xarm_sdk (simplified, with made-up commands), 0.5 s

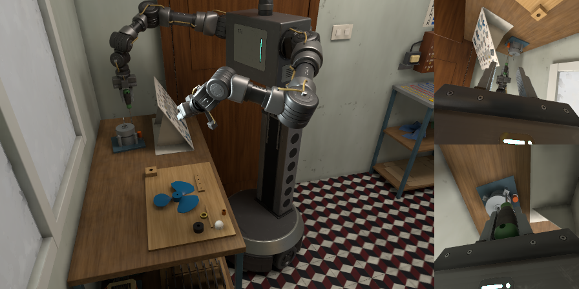R 578 -398 228, 0 0 -100, -95 30 0, 33. L 531 113 327, 0 -78 -62, 100 0 0, 40. Base. Camera 1039 1063 842, -48 -71 -52, -82 57 -2
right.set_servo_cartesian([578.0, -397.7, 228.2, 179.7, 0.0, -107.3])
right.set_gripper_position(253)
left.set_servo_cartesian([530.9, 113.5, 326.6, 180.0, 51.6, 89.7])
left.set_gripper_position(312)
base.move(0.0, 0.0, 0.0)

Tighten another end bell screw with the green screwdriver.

right.set_servo_cartesian([575.8, -398.0, 229.7, 180.0, 0.0, -37.2])
right.set_gripper_position(152)
left.set_servo_cartesian([530.5, 113.7, 326.6, 179.9, 51.7, 89.6])
base.move(0.1, 0.0, 0.0)
